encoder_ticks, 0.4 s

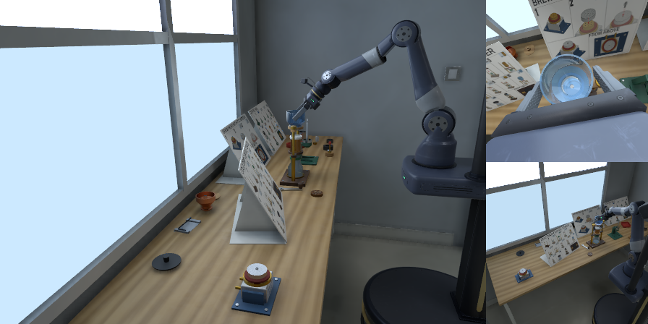R joints 15 29 87 34 27 132, 640 -91 1095, 68 8 -73, 13 -99 1, 98. Torso joints 544. Base. Camera 384 1560 1420, 29 -91 -31, -96 -29 -4
2213,2381,3035,2438,2351,3548,98,544,0,0,2048

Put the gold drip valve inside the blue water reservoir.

2217,2360,3039,2423,2368,3563,98,545,0,0,2048
